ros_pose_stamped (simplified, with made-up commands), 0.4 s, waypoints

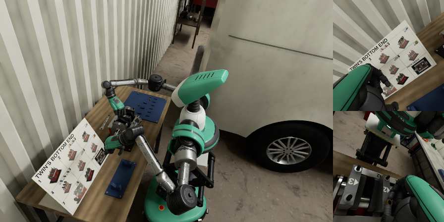R 514 -33 178, 1 -1 -100, -93 38 -1, 3, tips 17 34 107, 18 60 108, 6 43 74, -10 40 66, -22 39 59. L 381 340 282, 0 1 -100, -100 1 0, 22, tips 15 -21 124, 15 -73 125, 6 -43 74, -10 -40 66, -21 -39 60. Base. Camera 96 935 1112, 9 -77 -63, -96 -23 14
right_pose: {position: {x: 0.5143, y: -0.0334, z: 0.1779}, orientation: {x: -0.557, y: 0.830, z: -0.004, w: 0.001}}
right_gripper: {position: 0.0029}
right_thumb: {thumb_x: 0.0173, thumb_y: 0.0338, thumb_z: 0.1066}
right_index: {index_x: 0.0180, index_y: 0.0601, index_z: 0.1082}
right_middle: {middle_x: 0.0064, middle_y: 0.0431, middle_z: 0.0741}
right_ring: {ring_x: -0.0102, ring_y: 0.0400, ring_z: 0.0657}
right_little: {little_x: -0.0216, little_y: 0.0389, little_z: 0.0594}
left_pose: {position: {x: 0.3805, y: 0.3400, z: 0.2818}, orientation: {x: -0.703, y: 0.711, z: 0.004, w: 0.001}}
left_gripper: {position: 0.0222}
left_thumb: {thumb_x: 0.0154, thumb_y: -0.0207, thumb_z: 0.1238}
left_index: {index_x: 0.0153, index_y: -0.0725, index_z: 0.1252}
left_middle: {middle_x: 0.0062, middle_y: -0.0434, middle_z: 0.0741}
left_ring: {ring_x: -0.0100, ring_y: -0.0398, ring_z: 0.0660}
left_little: {little_x: -0.0213, little_y: -0.0388, little_z: 0.0598}
base: {forward: 0.0000, left: 0.0000, turn_left: 0.000}

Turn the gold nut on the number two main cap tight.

right_pose: {position: {x: 0.5145, y: -0.0333, z: 0.1769}, orientation: {x: -0.409, y: 0.913, z: -0.003, w: 0.000}}
right_gripper: {position: 0.0003}
right_thumb: {thumb_x: 0.0182, thumb_y: 0.0427, thumb_z: 0.1017}
right_index: {index_x: 0.0201, index_y: 0.0490, index_z: 0.1026}
right_middle: {middle_x: 0.0064, middle_y: 0.0431, middle_z: 0.0711}
right_ring: {ring_x: -0.0102, ring_y: 0.0400, ring_z: 0.0627}
right_little: {little_x: -0.0206, little_y: 0.0399, little_z: 0.0574}
left_pose: {position: {x: 0.3805, y: 0.3396, z: 0.2819}, orientation: {x: -0.703, y: 0.711, z: 0.004, w: 0.001}}
left_thumb: {thumb_x: 0.0155, thumb_y: -0.0207, thumb_z: 0.1238}
left_index: {index_x: 0.0152, index_y: -0.0729, index_z: 0.1251}
left_middle: {middle_x: 0.0060, middle_y: -0.0436, middle_z: 0.0734}
left_ring: {ring_x: -0.0100, ring_y: -0.0397, ring_z: 0.0660}
left_little: {little_x: -0.0210, little_y: -0.0388, little_z: 0.0599}
base: {forward: -0.0001, left: 0.0000, turn_left: 0.000}
